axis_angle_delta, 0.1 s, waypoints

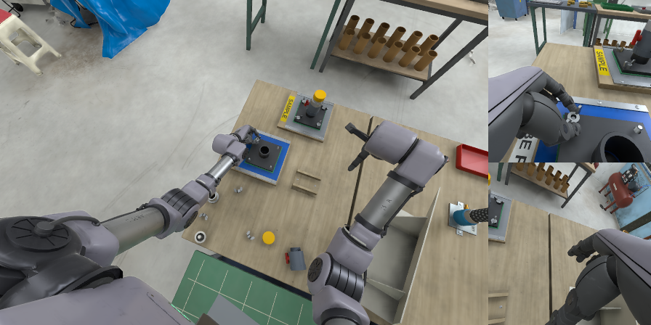R 621 -128 317, -13 -4 -99, 94 -33 -11, 96, tips 15 -12 123, 26 105 124, 5 106 125, -16 106 122, -40 102 103. L 610 241 48, 32 -53 -78, -82 -57 5, 3, tips 15 -35 124, 22 -63 125, 5 -44 67, -12 -42 59, -27 -39 53. Base. Camera 206 32 924, 30 21 -93, 57 -82 0

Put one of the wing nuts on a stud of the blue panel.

right position: 0.0 0.0 0.0; thumb: 0.0 0.0 0.0; index: 0.0 0.0 0.0; ring: 0.0 0.0 0.0
left position: 0.0 0.0 -0.1; gripper: 1.1; thumb: 0.0 0.7 0.0; index: 0.1 -0.7 0.0; middle: 0.0 0.0 0.1; ring: 0.0 0.0 0.1; little: 0.0 0.0 0.0
base: 0.0 0.0 0.0
